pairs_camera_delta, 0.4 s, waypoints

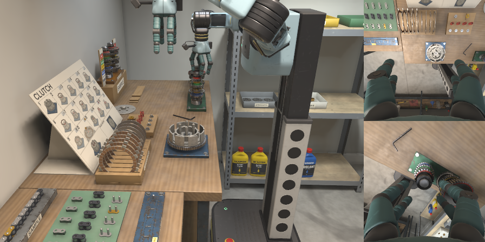R 85 -233 1417, 0 91 42, -45 -37 81, 57, tips 19 -37 132, 19 36 132, -19 34 132, -19 -34 132. L -46 -221 896, 1 91 42, 5 -42 91, 112, tips 19 66 131, 19 -66 131, -19 -66 131, -19 66 131. Base. Camera 561, 0 -91 -42

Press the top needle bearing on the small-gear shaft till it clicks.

R: position x=+16 y=-61 z=-29 grip=+24 thumb thumb_x=+0 thumb_y=-11 thumb_z=-1 index index_x=+0 index_y=+13 index_z=+0 middle middle_x=+0 middle_y=+14 middle_z=+0 ring ring_x=+0 ring_y=-14 ring_z=+0 | L: position x=+0 y=+0 z=+0 | base forward=+0 left=+0 turn_left=+0.0
